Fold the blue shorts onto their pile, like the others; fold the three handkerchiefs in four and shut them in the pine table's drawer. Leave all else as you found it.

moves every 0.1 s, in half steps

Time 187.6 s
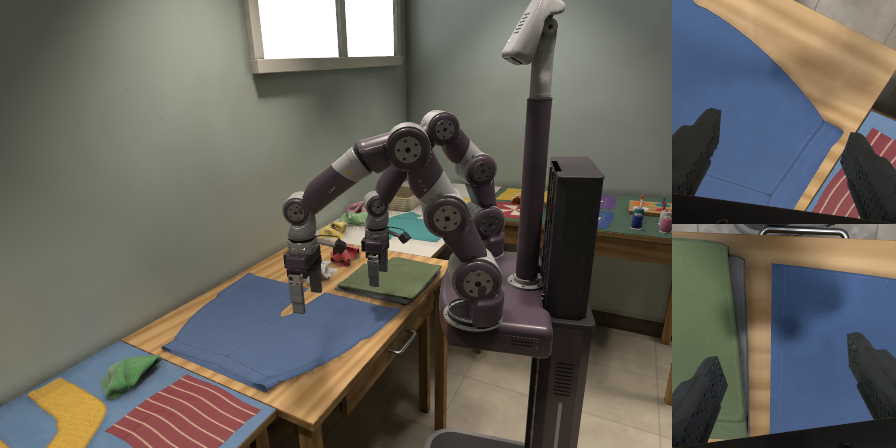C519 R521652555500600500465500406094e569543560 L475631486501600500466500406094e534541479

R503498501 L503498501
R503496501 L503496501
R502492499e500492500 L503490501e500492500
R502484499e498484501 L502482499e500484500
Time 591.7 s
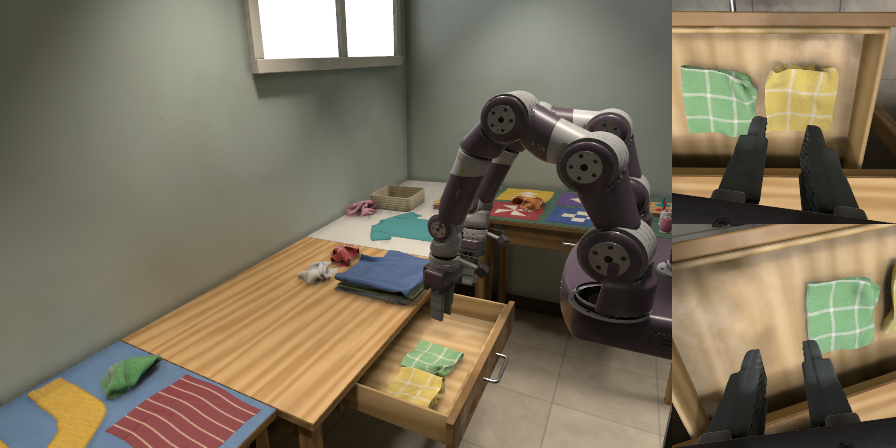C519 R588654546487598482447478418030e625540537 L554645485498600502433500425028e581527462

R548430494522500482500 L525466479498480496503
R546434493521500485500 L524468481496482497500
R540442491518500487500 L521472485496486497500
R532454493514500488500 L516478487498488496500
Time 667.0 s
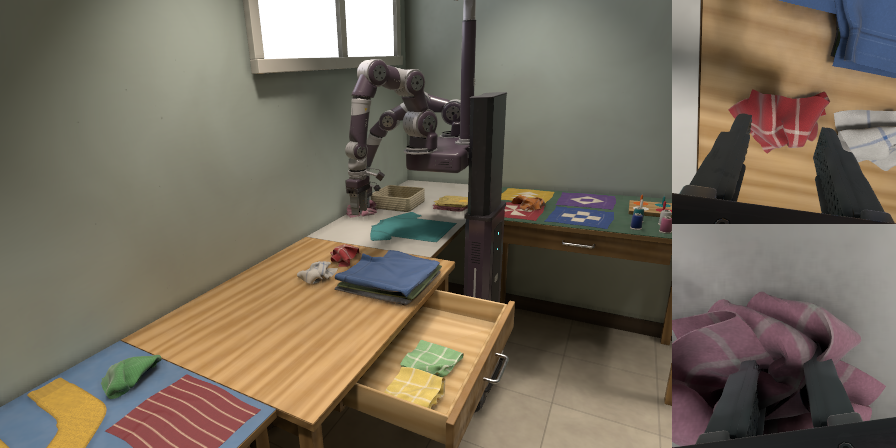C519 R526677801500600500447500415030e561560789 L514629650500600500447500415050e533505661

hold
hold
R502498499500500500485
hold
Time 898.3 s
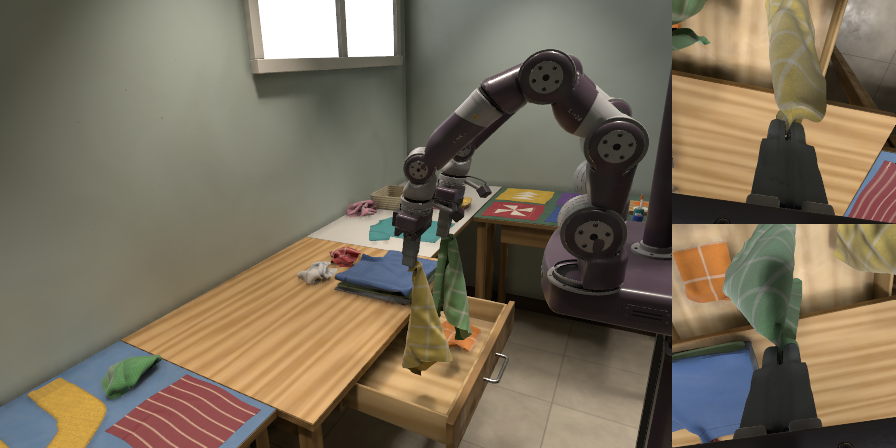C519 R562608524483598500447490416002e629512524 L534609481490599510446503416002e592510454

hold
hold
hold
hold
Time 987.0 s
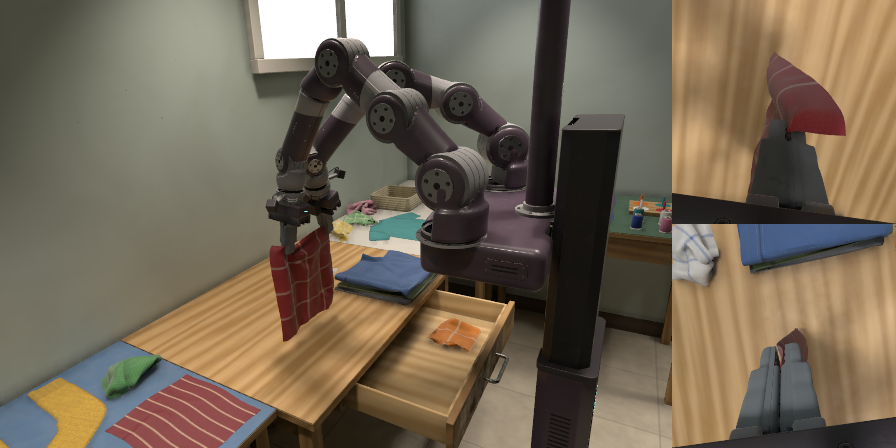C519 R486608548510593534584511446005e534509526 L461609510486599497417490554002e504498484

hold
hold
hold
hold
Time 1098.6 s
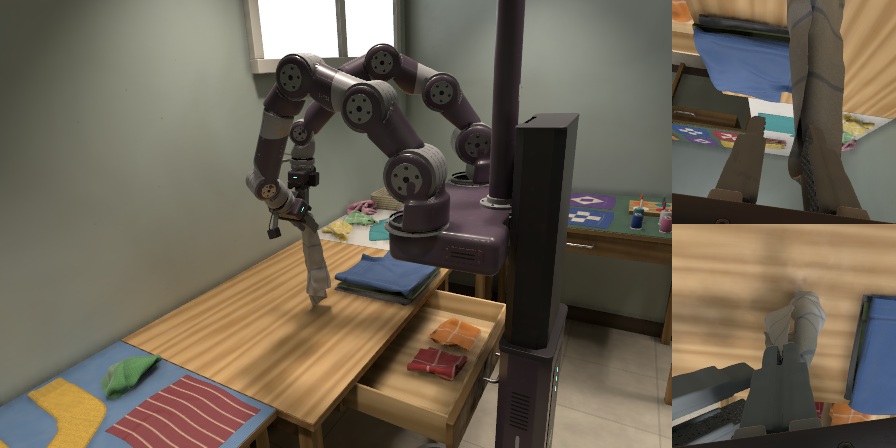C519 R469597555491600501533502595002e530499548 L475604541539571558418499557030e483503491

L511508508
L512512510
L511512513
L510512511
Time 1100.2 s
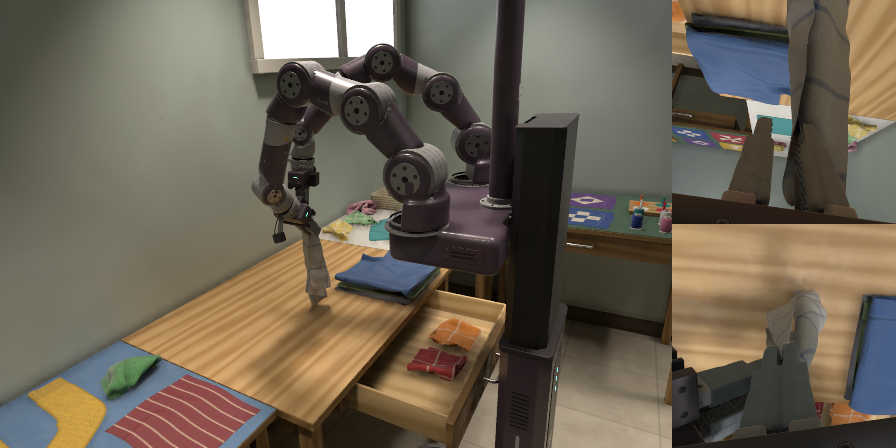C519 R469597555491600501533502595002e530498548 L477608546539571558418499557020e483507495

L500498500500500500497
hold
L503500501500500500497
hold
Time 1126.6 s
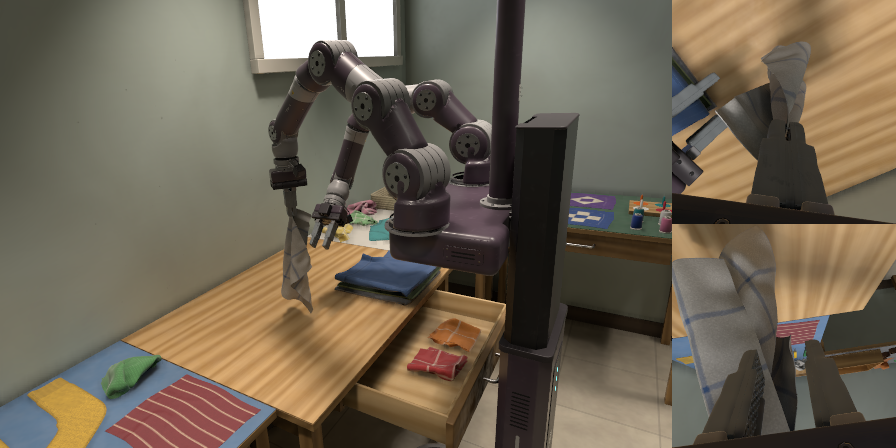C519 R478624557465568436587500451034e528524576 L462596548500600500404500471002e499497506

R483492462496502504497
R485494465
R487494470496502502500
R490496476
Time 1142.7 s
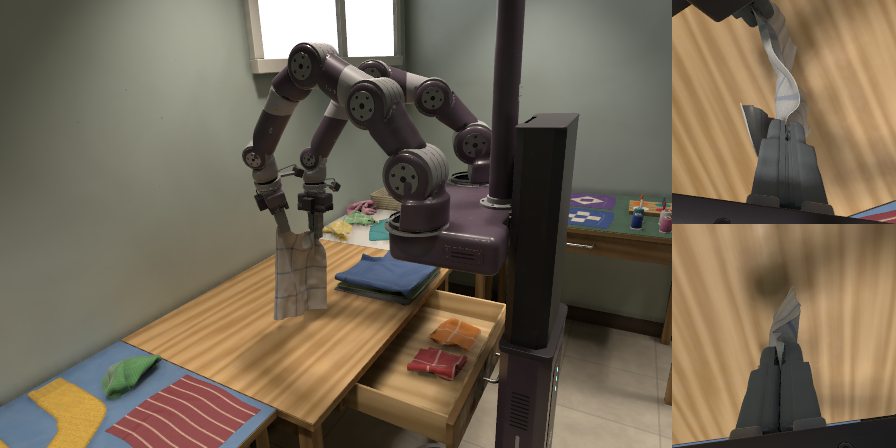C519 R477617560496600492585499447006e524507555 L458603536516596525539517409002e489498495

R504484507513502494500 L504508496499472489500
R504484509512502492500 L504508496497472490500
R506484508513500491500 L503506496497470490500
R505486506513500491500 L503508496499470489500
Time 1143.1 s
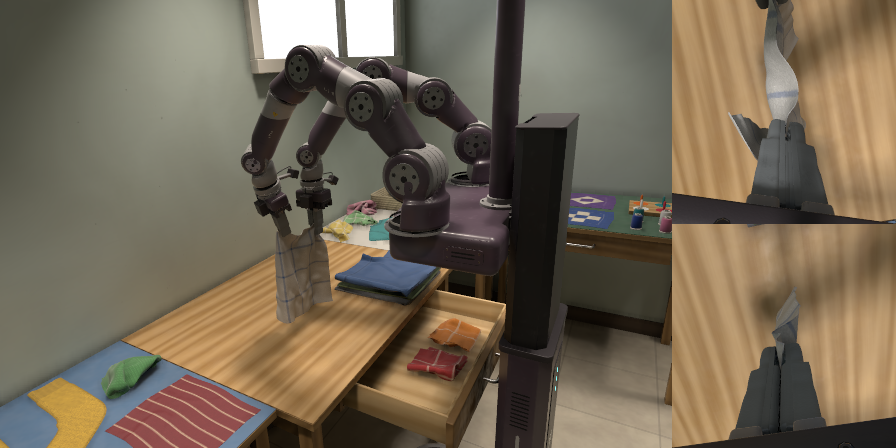C519 R478614562502600502584499446006e525506552 L458605535518595527559512420002e488499494

R504484507513500494500 L504508496499472489500
R504484507513500494500 L504508496497472490500
R505482506513500494500 L505508497497472490500
R505484506512502492500 L505508497497476490500
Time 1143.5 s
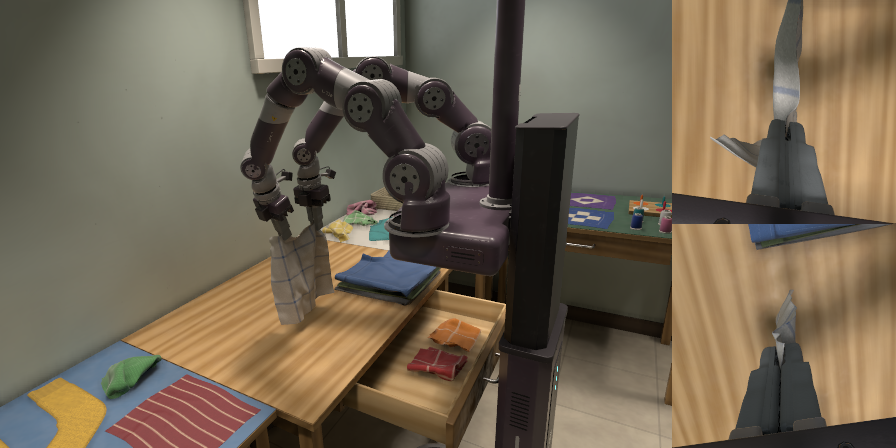C519 R478611563507599510584500446006e524505550 L458607534519594530574506433002e486500494

R503486505510502493500 L505506497498478492500
R502490504509500496500 L504504500499482494500
R504492503505500497500 L503502501500488496500
L502500499
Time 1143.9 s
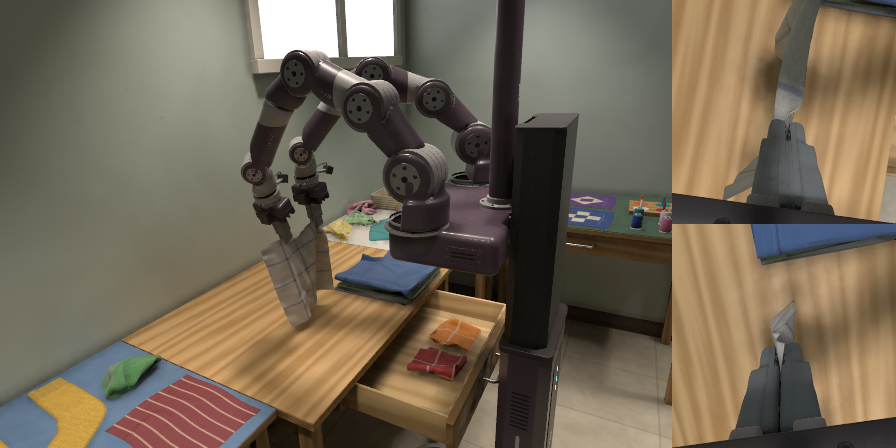C519 R478609564511598517584500445006e524506548 L459608534520593532584500445002e485501493

hold
hold
hold
hold
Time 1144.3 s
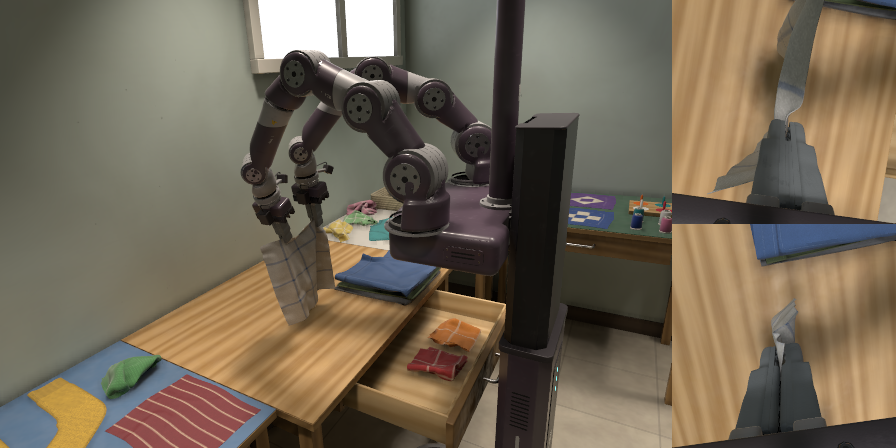C519 R478609564511598517584500445006e524506548 L459609534520593532584500445002e485501493

L504498500
R504498500 L505498502
hold
R503498501
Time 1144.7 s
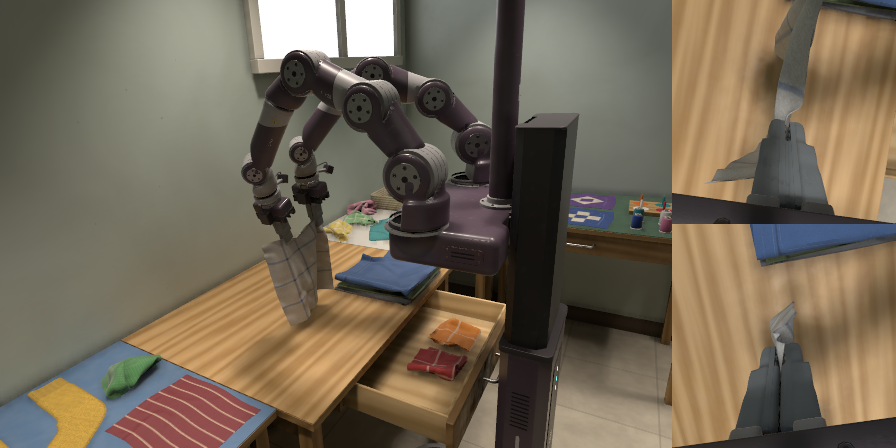C519 R479609564511598517584500445006e524506548 L459609534520593532584500445002e485501493

hold
hold
hold
hold
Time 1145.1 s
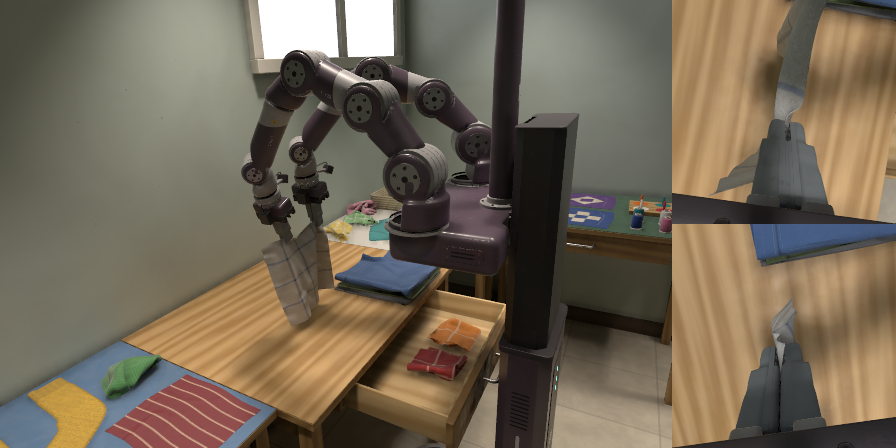C519 R478609564511598517584500445006e524506548 L459609534520593532584500445002e485501493

hold
hold
hold
hold
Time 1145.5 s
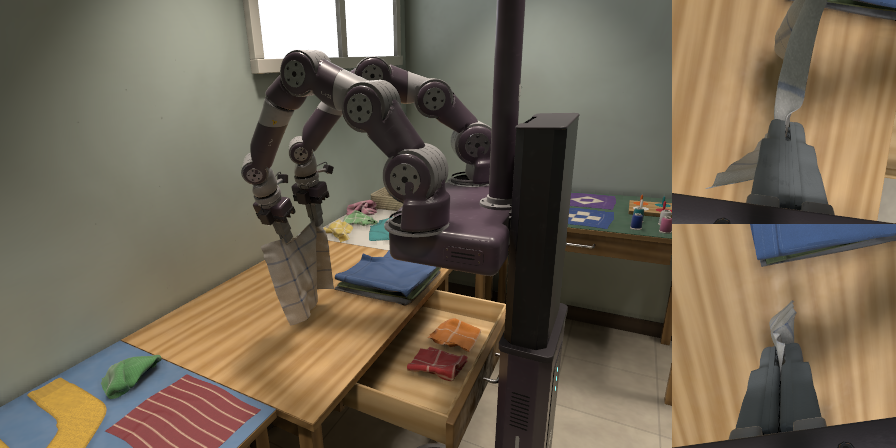C519 R478609564511598517584500445006e524506548 L459609534520593532584500445002e485501493

hold
hold
hold
hold
hold
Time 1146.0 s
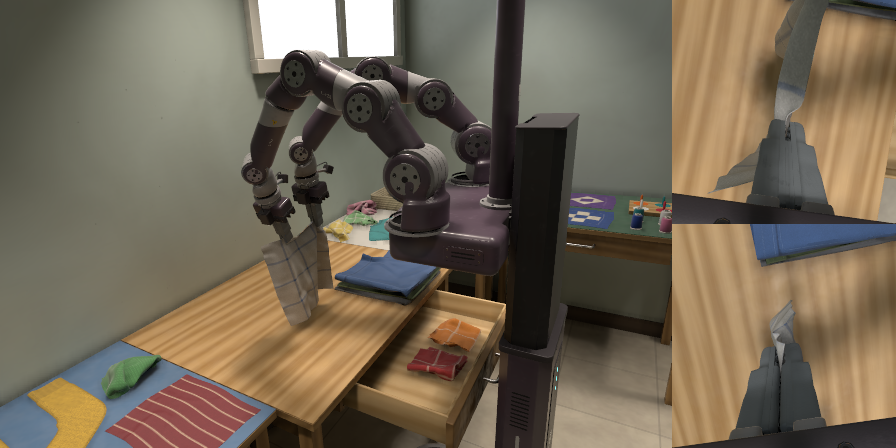C519 R478609564511598517584500445006e524506548 L459609534520593532584500445002e485501493

hold
hold
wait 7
L501498497498500501500
L500498496496500502500
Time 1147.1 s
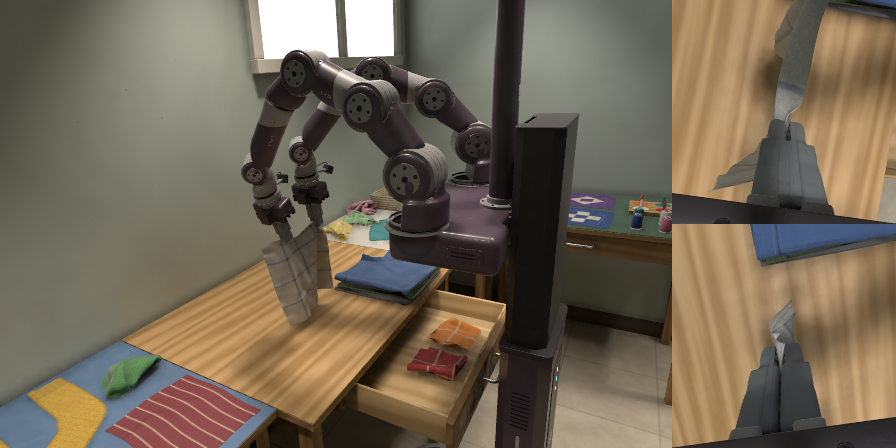C519 R478609564511598517584500445006e524506548 L459608534520593531584500445002e485501493

L496498493496500502500
L496498491496500502500
L495498489496500504500
L496498488496500504500
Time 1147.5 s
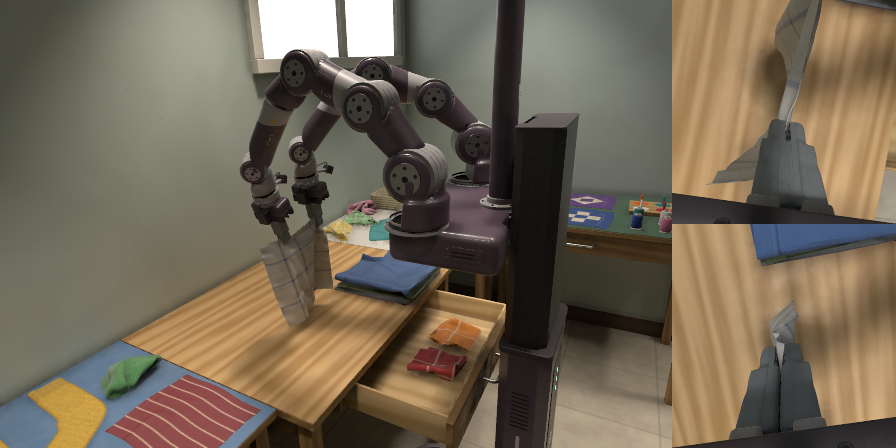C519 R478609564511598517584500445006e524506548 L457608532519594529584500445002e485501493

L496498487495500503500
L494498487495500503500
L494500487496500504500
L493500486496500504500
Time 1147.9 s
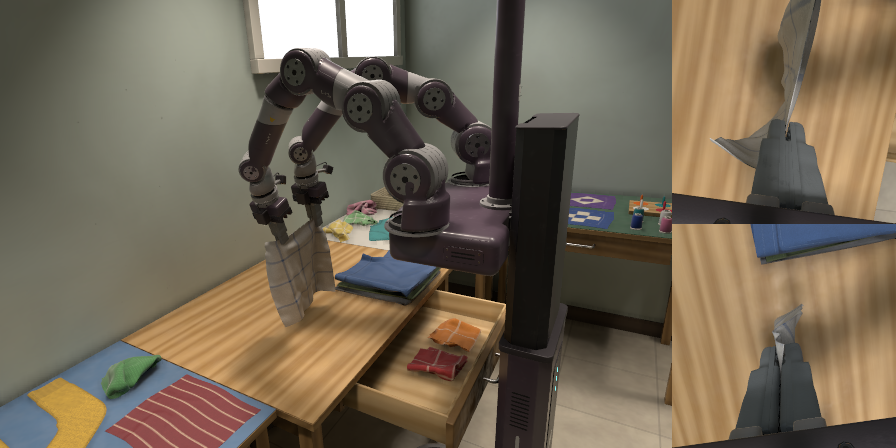C519 R478609564511598517584500445006e524506548 L456608530517595526584500445002e485501493

L493498486495500503500
L493498486495500503500
L494500487496498504500
L495500489496498504500
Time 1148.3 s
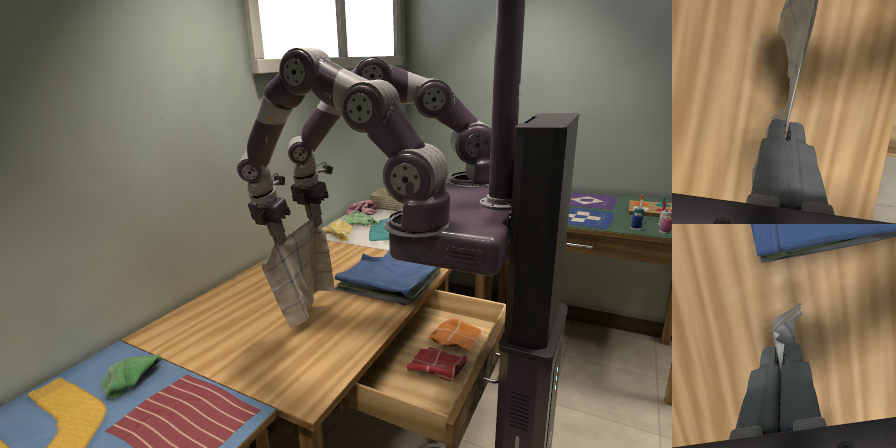C519 R478609563511598517584500445005e524506548 L455608529516595525584500446002e485500492

hold
hold
hold
hold
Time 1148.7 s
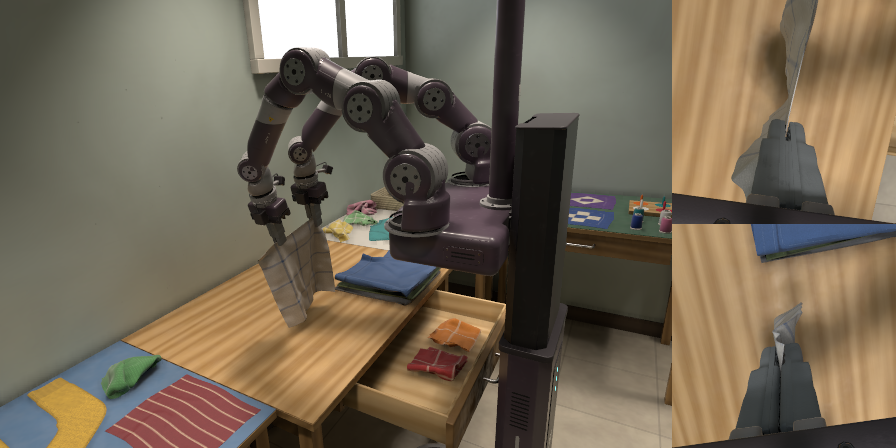C519 R478609563511598517584500445005e524506548 L455609528516596525584500446002e485500492

hold
hold
hold
hold
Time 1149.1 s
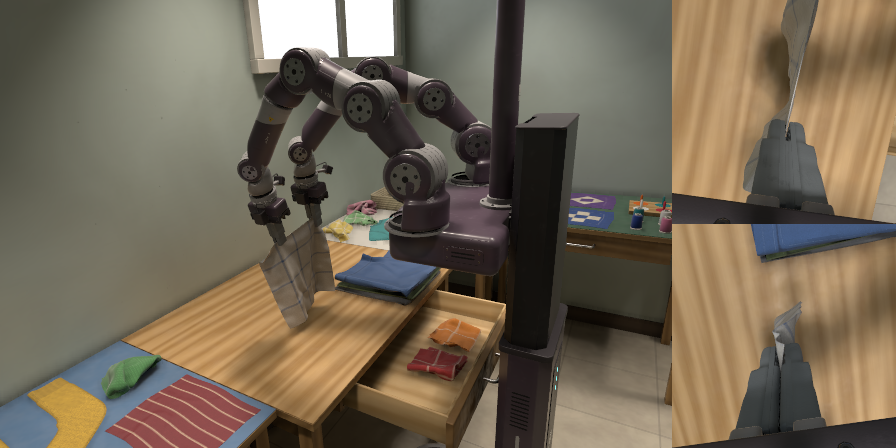C519 R478609563511598517584500445005e524506548 L455609528516596525584500446002e485500492

hold
hold
hold
hold
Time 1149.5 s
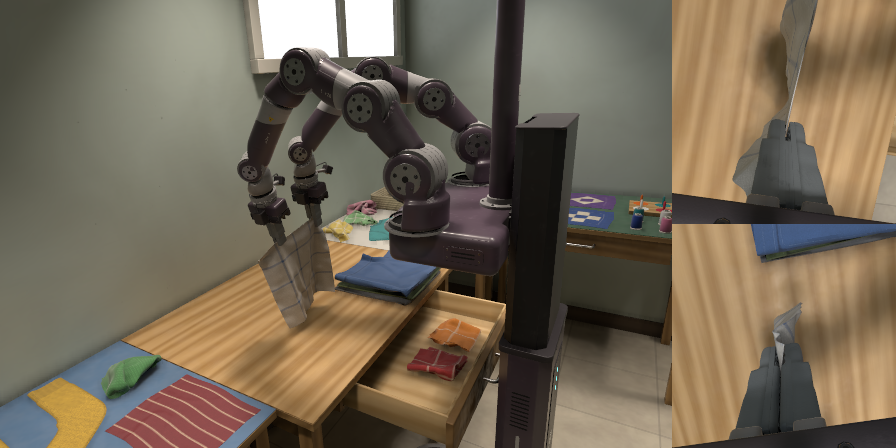C519 R478609563511598517584500445005e524506548 L455609528516596525584500446002e485500492

hold
hold
hold
hold
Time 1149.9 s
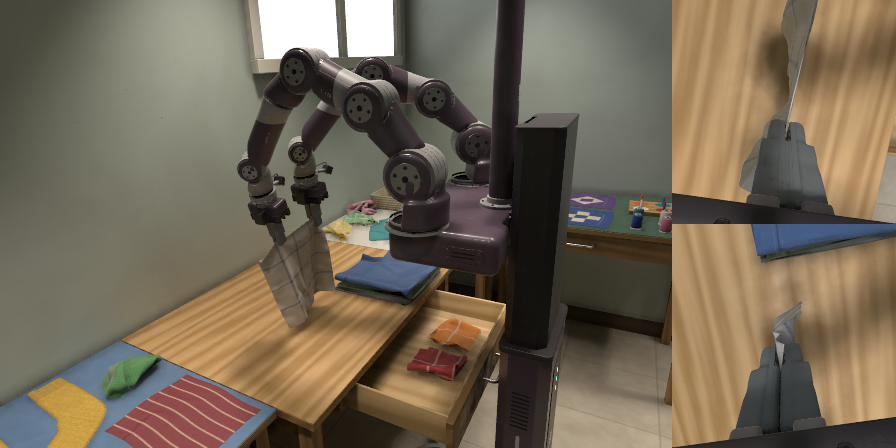C519 R478609563511598517584500445005e524506548 L455609528516596525584500446002e485500492

hold
hold
hold
hold
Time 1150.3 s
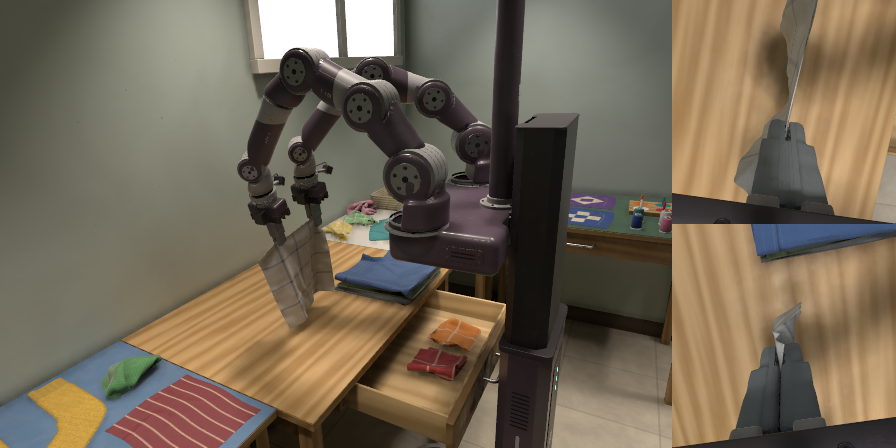C519 R478609563511598517584500445005e524506548 L455609528516596525584500446002e485500492

hold
L497498490496500504500
L496498488
L493498486495500503500
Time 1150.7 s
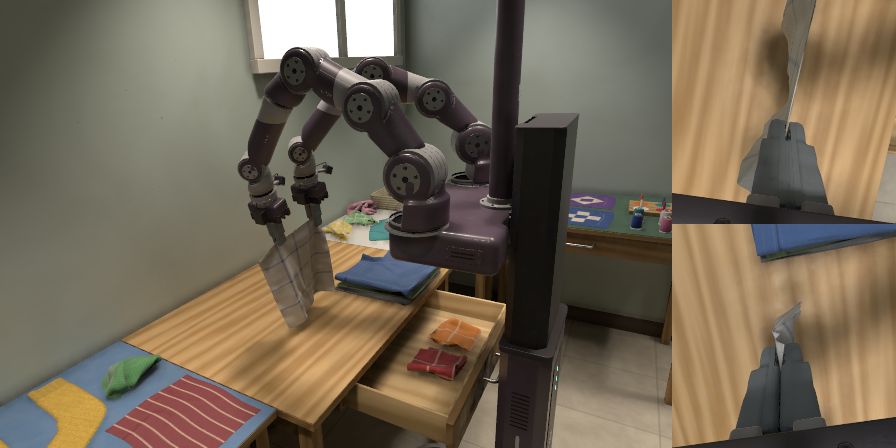C519 R478609563511598517584500445005e524506548 L455608528515596524584500446002e485500492

L489500483493500504500
L489500483494500505500
L491498482494500505500
L494498483494500505500
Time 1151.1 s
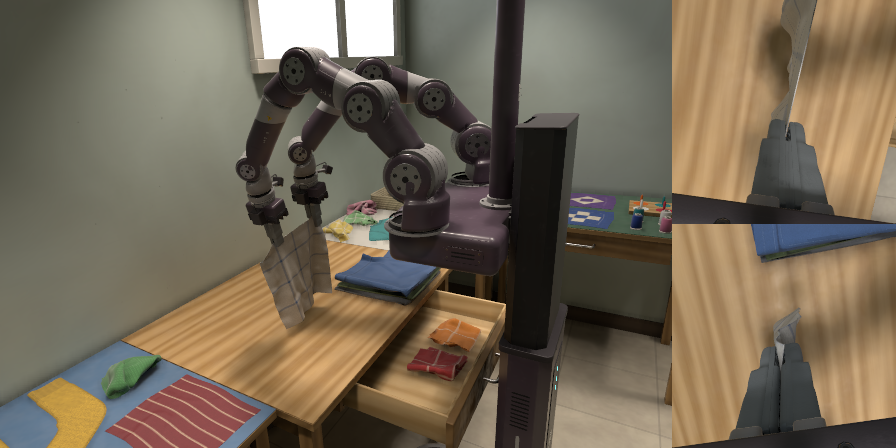C519 R478609563511598517584500445005e524506548 L454608526514597522584500446002e485500492

L492498484
L493500486496500504500
L494500487
L496498491495500503500
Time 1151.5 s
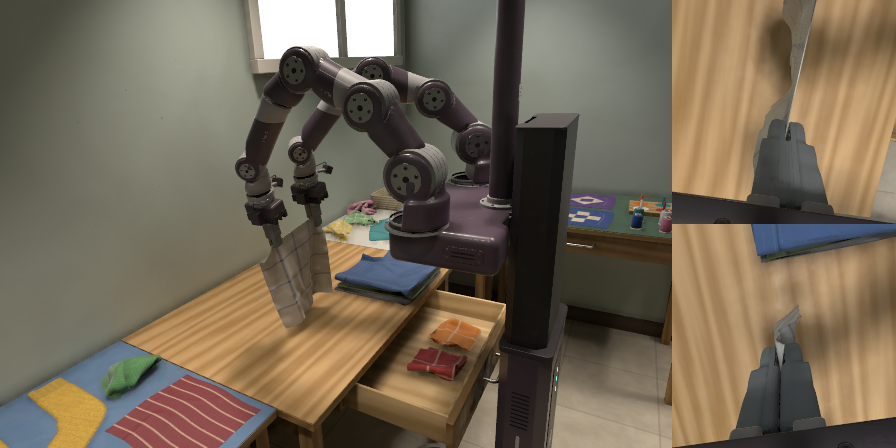C519 R478609563511598517584500445005e524506548 L453609524513597521584500445002e485500491

hold
hold
L498500492
hold
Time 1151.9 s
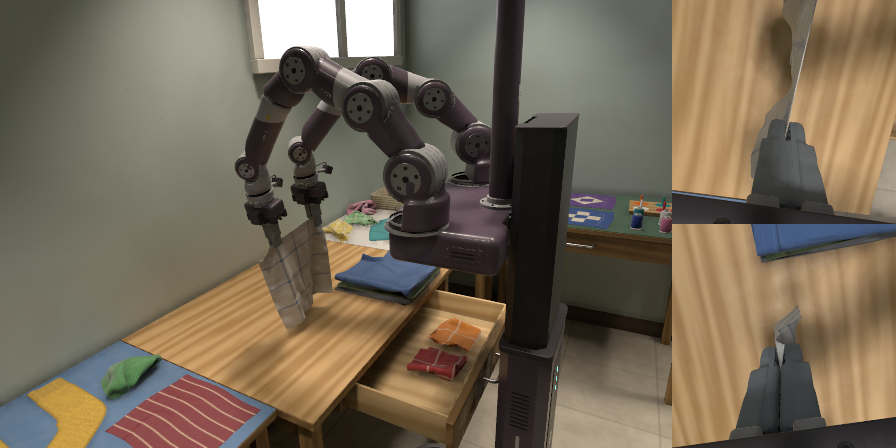C519 R478609563511598517584500445005e524506548 L453608524513597520584500445002e485500491

hold
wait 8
L496498491
L495498489
L493500486496500504500
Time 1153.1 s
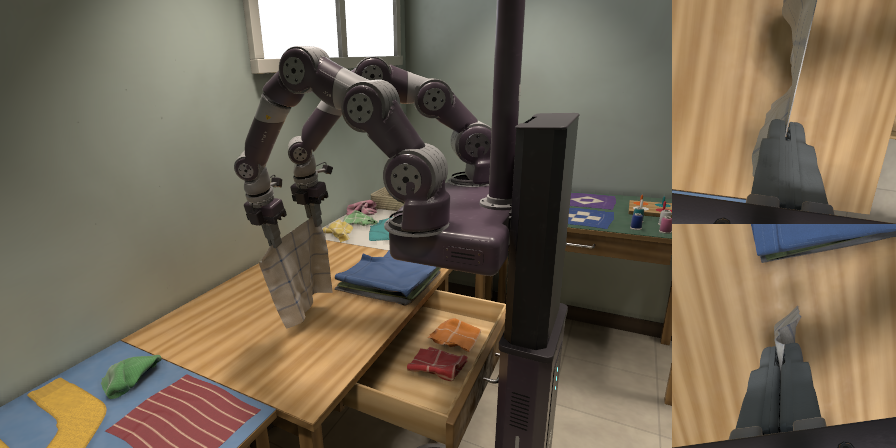C519 R478609563511598517584500445005e524506548 L452608524513597520584500445002e485500491

L492500484
L492498484496500504500
L492498484494500505500
L492498484
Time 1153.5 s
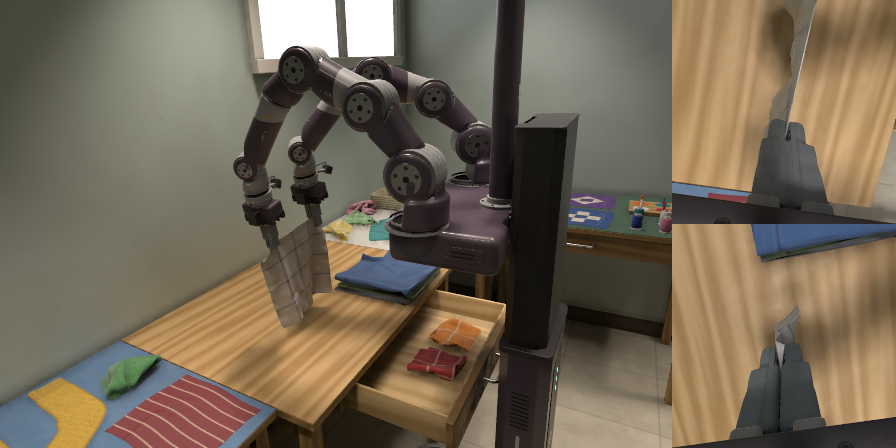C519 R478608563511598517584500445005e524506548 L451608522512598518584500445002e485500491

L492498484495500503500
L492498484493500504500
L493500486
L494500487496500504500
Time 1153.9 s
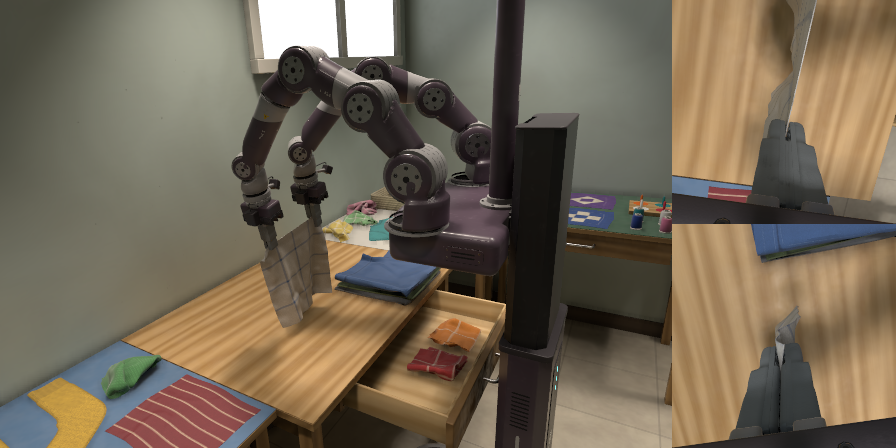C519 R478608563511598517584500445005e524506548 L450608520511598516584499445002e485500490

hold
L496498491
hold
hold
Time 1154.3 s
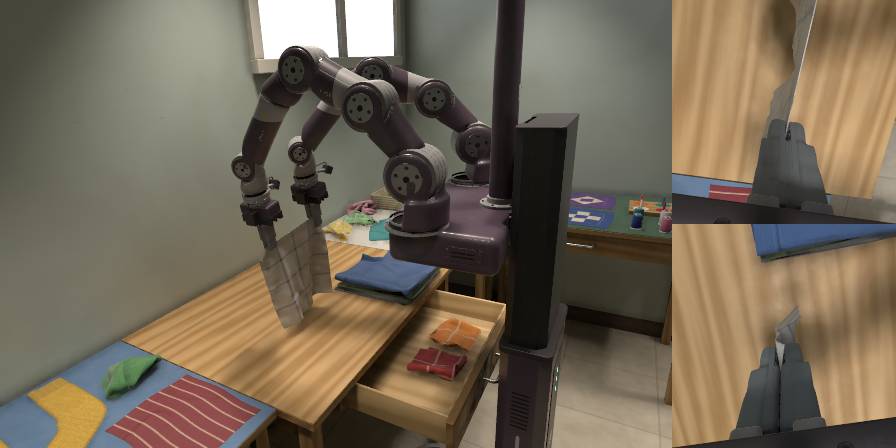C519 R478608563511598517584500445005e524506548 L450608520511598516584500445002e485499490

hold
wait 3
L497498490
L496498488
L494500487
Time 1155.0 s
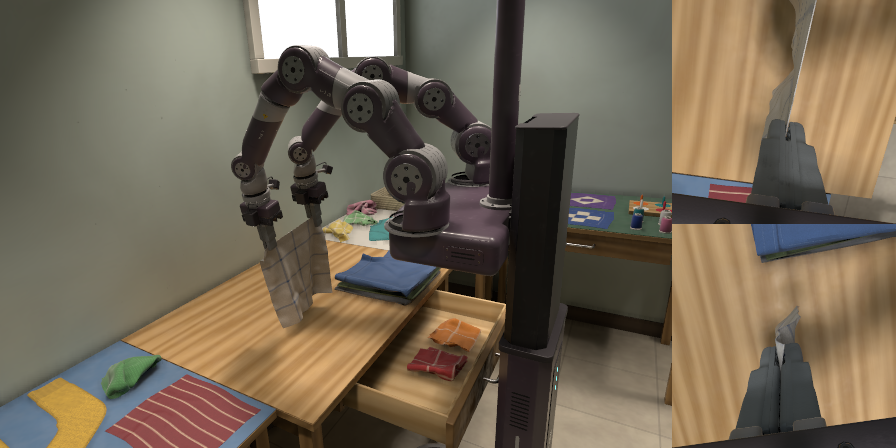C519 R478608563511598517584500445005e524506548 L450608520510598516584500445002e485499490

L494500487496500504500
L494498487
L494498487
hold
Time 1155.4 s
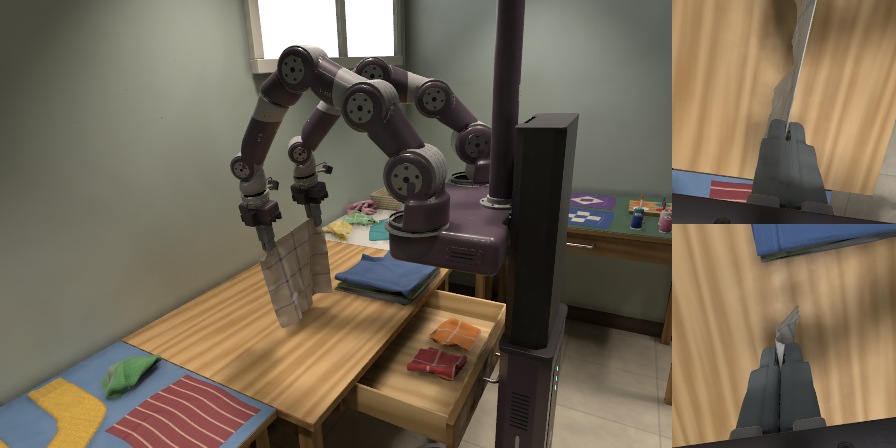C519 R478608563511598517584500445005e524506548 L449608519510598515584500445002e484499489

L495498489495498503500
hold
hold
hold
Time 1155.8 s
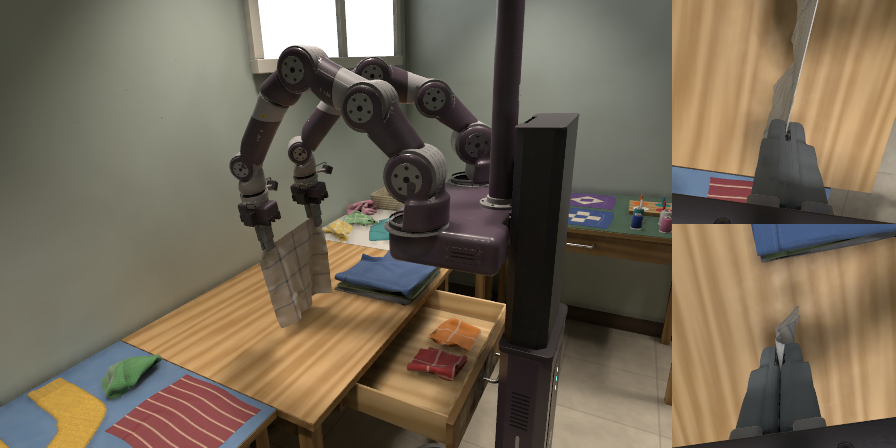C519 R478608563511598517584500445005e524506548 L448608518510599514584500446002e484499490

hold
hold
L499500494
L501500497
L502498499
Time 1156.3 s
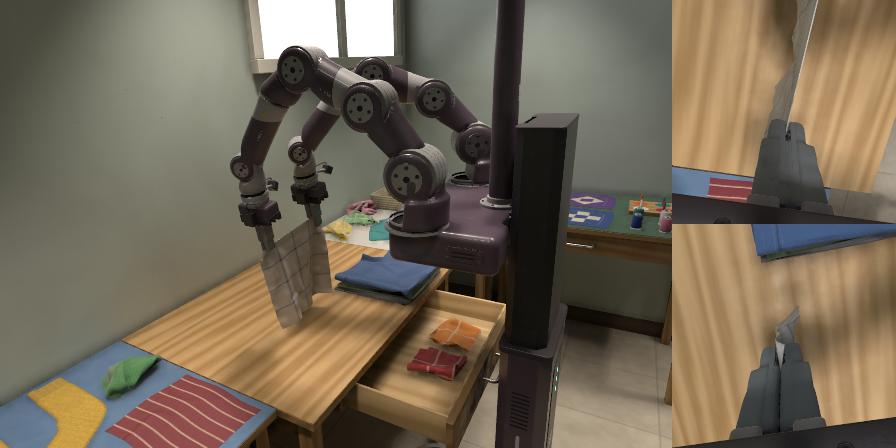C519 R478608563511598517584500445005e524506548 L449609518509599514584500446002e484499490

L503498501
L505498502
L505498502
L504498503
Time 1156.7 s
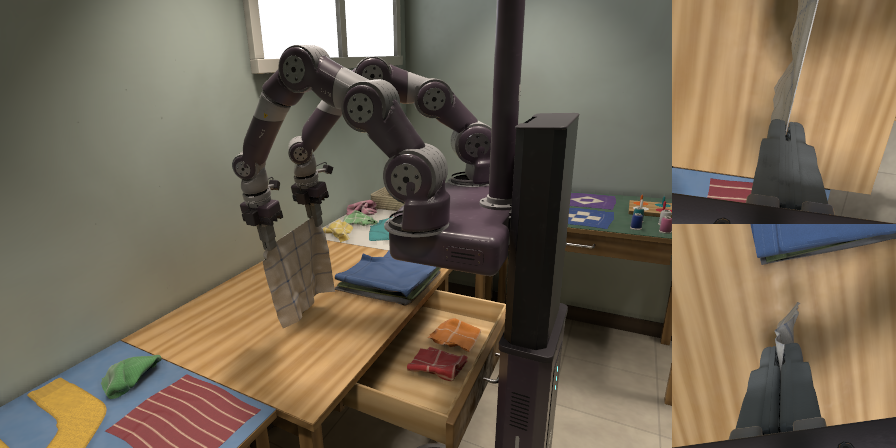C519 R478609564511598517584500445005e524506548 L449608519509599513584500446002e485499490

L503498501
hold
hold
hold
hold
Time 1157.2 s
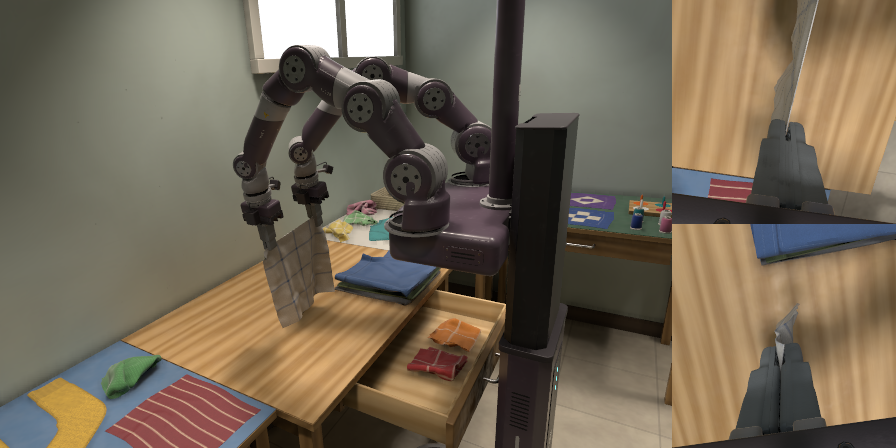C519 R478609564511598517584500445005e524506548 L450608520509599513584500446002e485499491

hold
hold
R504502503501500502500 L501498502500500504500
R502508504500500504500 L499500503499500507500
R498514505498500510500 L499500503496500511500
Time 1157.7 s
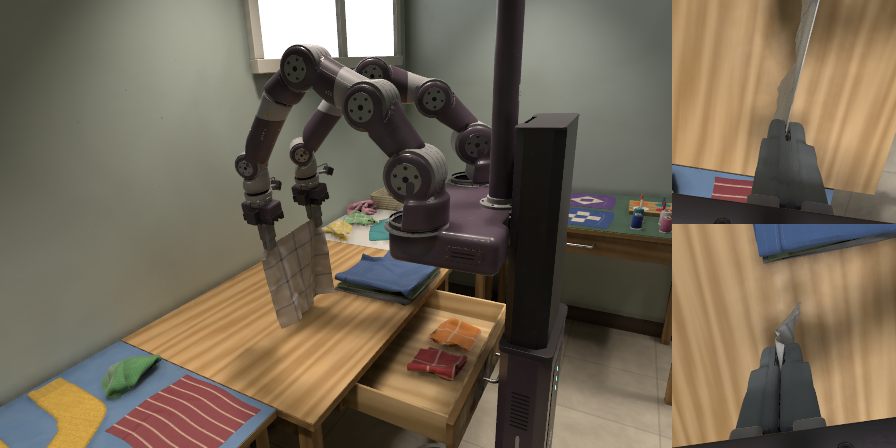C519 R478610564509598517584502445005e524506548 L449609520505599513584502446002e486499491

R498518505497500513500 L498500505496500513500
R498520505496498515500 L496502506496500513500
R496520504498498514500 L497504504497500513500
R497522504499500512500 L497506504499500512500
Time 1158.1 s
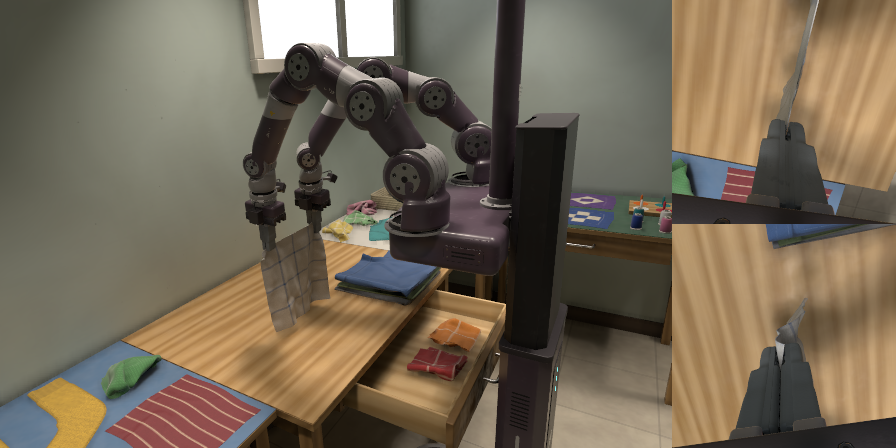C519 R476614565500599515584508446005e524506550 L448610521497599510584508446002e488498493

R499522503500500509500 L496510502501500511500
R499524503502500508500 L498518501502500508500
R502528504503500505500 L498526501503500505500
R504526503503500505500 L500526500503500505500
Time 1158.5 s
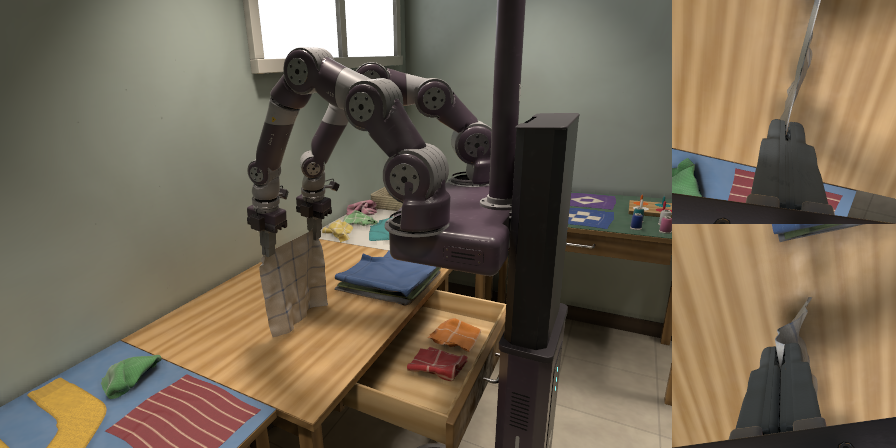C519 R475620566494598516583514446005e523509550 L447615522491599512583514446002e487500494

R504524500503500505500 L504524498503500505500
R514522493 L513522491
R523520488501500502500 L521520485
R530520485e503504496 L529518481501498502500e495500503
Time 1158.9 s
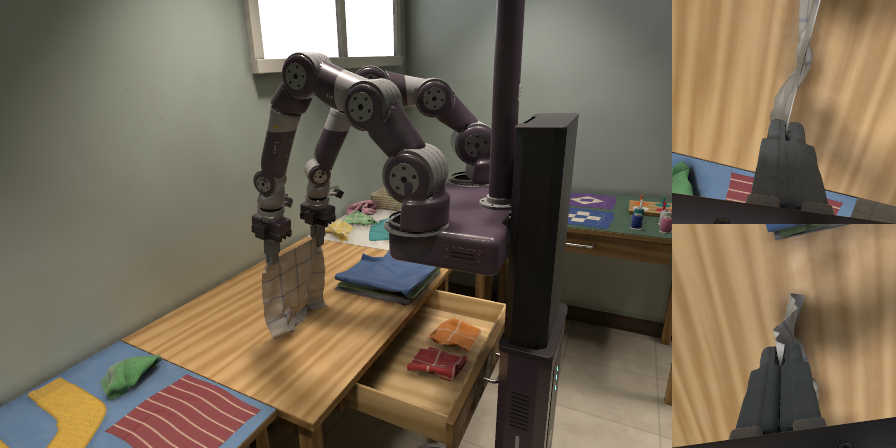C519 R478625564492598517583516446005e522511549 L450620520489599513583516446002e486502495

R536520482501500502500 L532520479
R536520482 L532520479
R534522483 L530520479
R534522483498500496500 L530522479497500499500
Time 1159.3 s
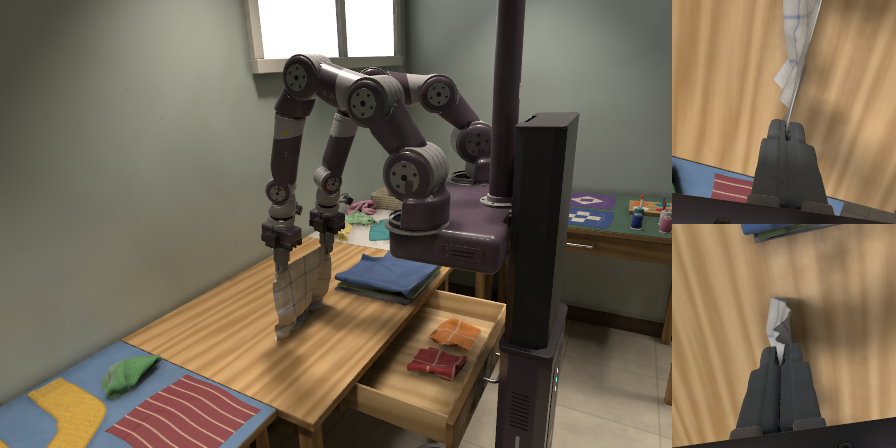C519 R484630560491598518583517446005e523512547 L456624516489598513583517447002e486503494

R533522481497500495500e489510492 L530524480496500497500
R534524483e487508493 L530522480498500496500
R534526483498500496500e490510494 L530522479498500496500
R536524482497500495500e496514493 L531524478496500497500e501510497
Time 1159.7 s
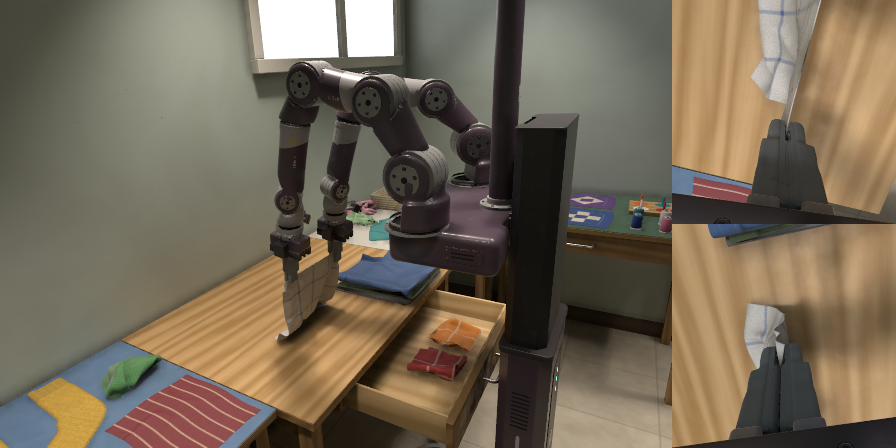C519 R490635555494599516583514446005e521514545 L462630512492599512583513446002e488507493

R536522482497500495500 L532524479496500497500
R534524483497500495500 L532524479496500496500
R534524483497500495500 L531522478497500495500
R536524482496500496500 L531522478497500495500
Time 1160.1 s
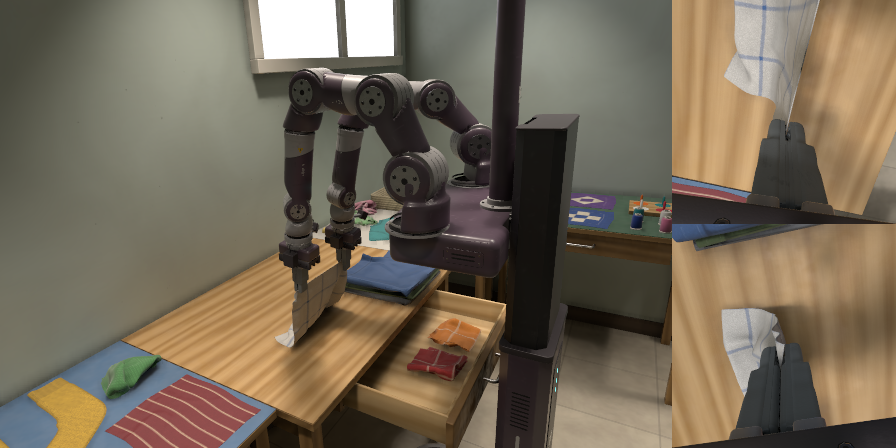C519 R497641551498599514584510446005e521517543 L469635508495599510584509446002e488511493

R536524482496500496500 L532522479496500496500
R537524484497500495500 L530524480496500496500
R535524485497500495500 L530524480496500496500
R534524483496500493500 L530522479496500496500
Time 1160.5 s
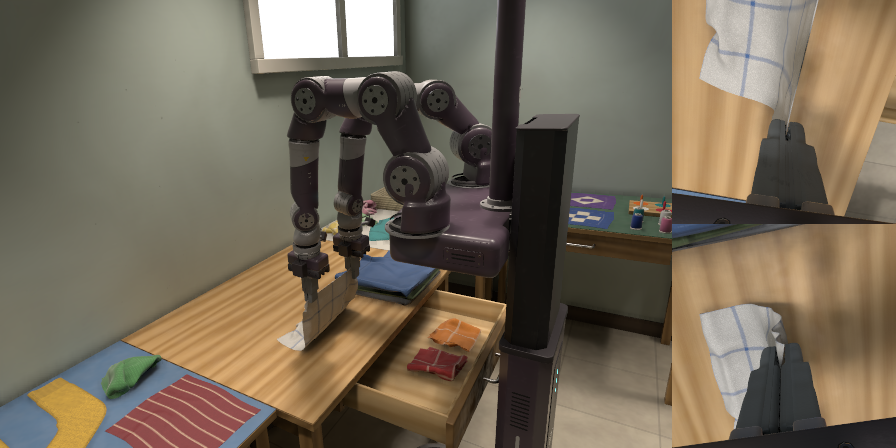C519 R502645548500599512584506446005e520521541 L475640504499600507584505445002e489515492

R536522482496500493500 L530520479496500496500
R533520486497500495500 L529520481
R530518487498500496500 L525518483498500496500
R525514492498500496500 L519512488
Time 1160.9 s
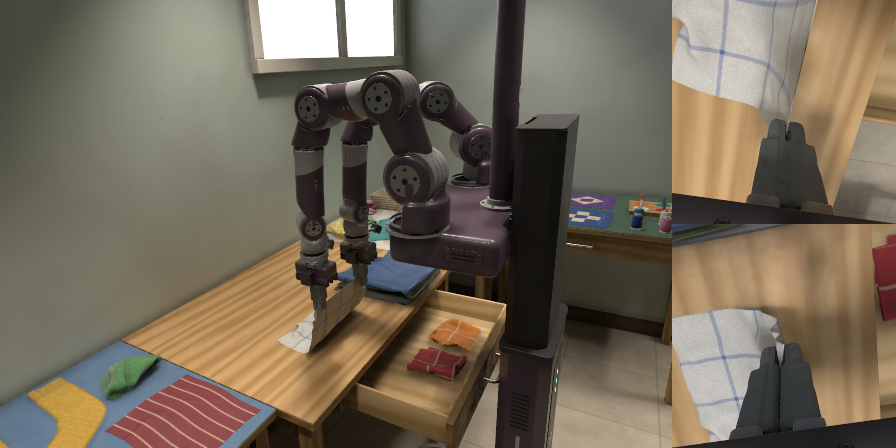C519 R508650544504599510584502446005e520524538 L480644501502600505584501445002e491519491

R518510496 L513508491497500499500
R513504498
R509500500499500498500
hold
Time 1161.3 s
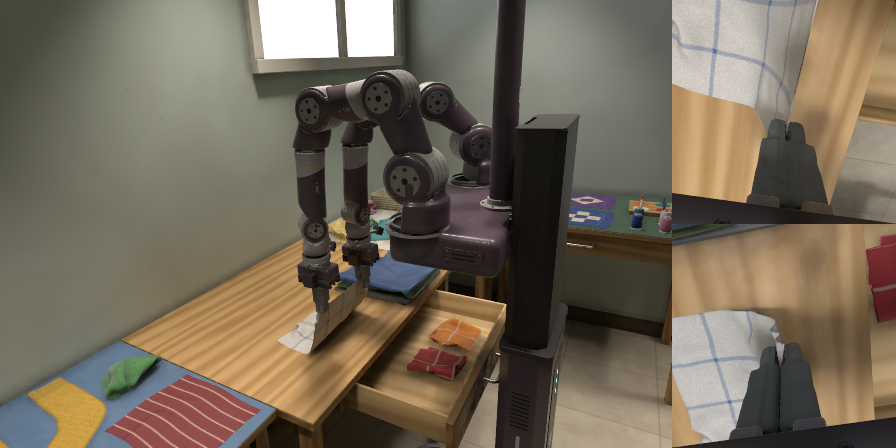C519 R510651543505599509584500446005e519525538 L482646500503600504584500445002e491520491

hold
hold
R501504506 L498504501
R496510511500502500500 L492508506
R489514514 L486512512
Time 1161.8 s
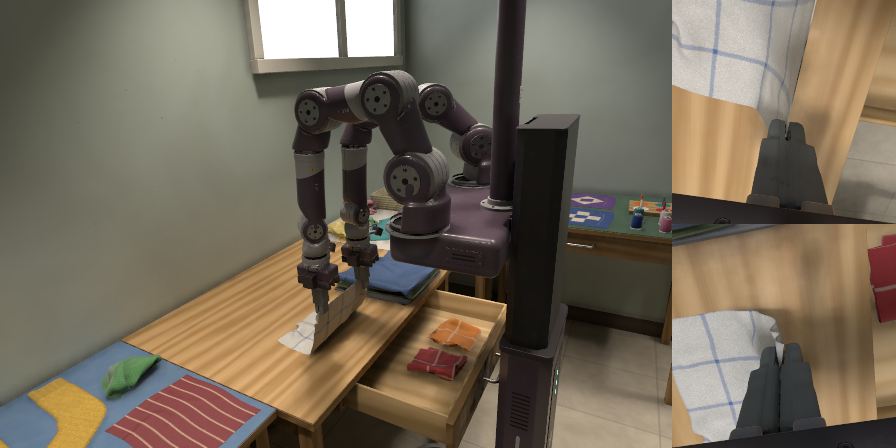C519 R509652544505599508584500445005e518526539 L481647500503600504584500445002e490521492

R484518517 L479516517
R485518519 L478518518500502500500
R484516517500502500500 L479516517
R484516517502504499500 L477516516500502500500
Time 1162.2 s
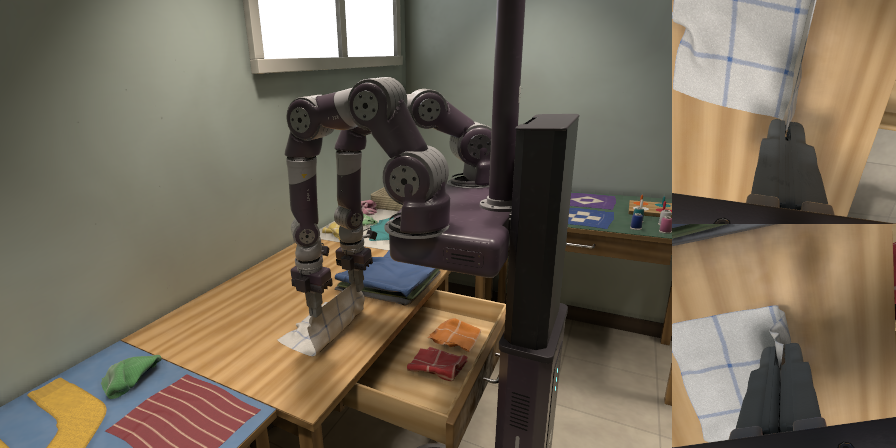C519 R505656547506599508583500445005e515530542 L476651504503600504583500444002e485525495

R484514517502504499500 L475516517501504502500
R484514517 L476514519501504502500
R483514515500504500500 L476514519
R485514514 L475516517500502500500
